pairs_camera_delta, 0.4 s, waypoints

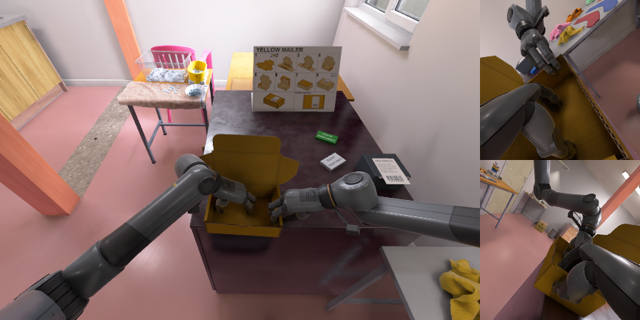R 120 173 622, -33 63 70, -94 -31 -16, 10, tips 17 39 122, 25 65 123, 6 66 123, -14 43 56. L -16 158 679, 1 64 76, -100 6 -3, 71, tips 17 -3 123, 28 -90 125, 6 -90 125, -13 -41 66. Base. Head 0 46. Camera 1476, 0 -70 -72

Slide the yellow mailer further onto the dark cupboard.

R: position x=-3 y=+3 z=+4 rotation rx=-1.2 ry=+5.7 rz=-5.4 grip=-10 thumb thumb_x=+1 thumb_y=+4 thumb_z=-1 index index_x=+0 index_y=-2 index_z=+0 middle middle_x=+0 middle_y=-2 middle_z=-1 ring ring_x=+0 ring_y=+0 ring_z=+0 | L: position x=-1 y=+4 z=+4 rotation rx=-0.4 ry=+0.3 rz=-0.3 grip=-1 thumb thumb_x=+0 thumb_y=-1 thumb_z=+0 index index_x=+0 index_y=+1 index_z=+1 middle middle_x=+0 middle_y=+0 middle_z=+0 ring ring_x=+0 ring_y=+0 ring_z=-1 | base forward=+0 left=+0 turn_left=+0.0
